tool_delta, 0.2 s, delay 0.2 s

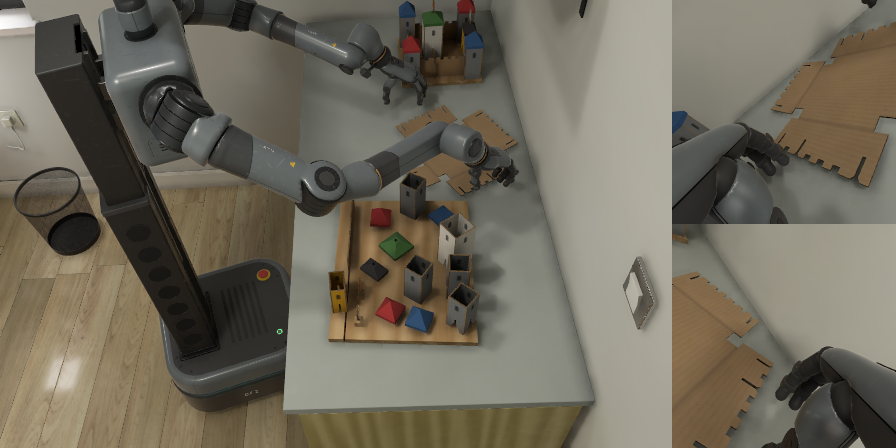R 280 1171 1082, 0 100 1, 88 0 48, 45, tips 17 16 124, 26 77 125, 6 78 124, -15 79 121. L 95 1188 1430, 1 100 0, -100 1 3, 76, tips 17 -1 123, 28 -93 125, 6 -93 125, -17 -94 121. Base. Camera 1232, -6 77 64, 100 8 0

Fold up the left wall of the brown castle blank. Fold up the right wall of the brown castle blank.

R501506520500500500501t500499500i500500500m500500500r500500500 L500500505500500500501t500500500i500500500m500501500r500500500 B500500500
